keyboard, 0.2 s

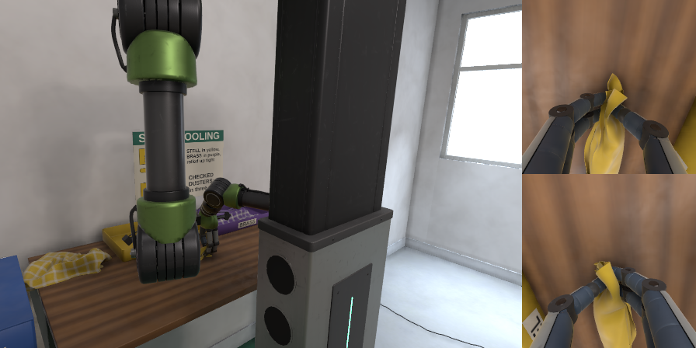R -167 486 993, 0 100 0, 62 0 -79, 0, tips 0 -7 146, 12 7 147, -12 7 147. L -312 486 863, 1 100 0, -69 1 72, 0, tips 0 7 146, 12 -10 147, -12 -10 147. Base. Camera 1344, 1 21 98, 100 -4 0

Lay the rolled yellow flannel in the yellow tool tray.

R> a1 w1
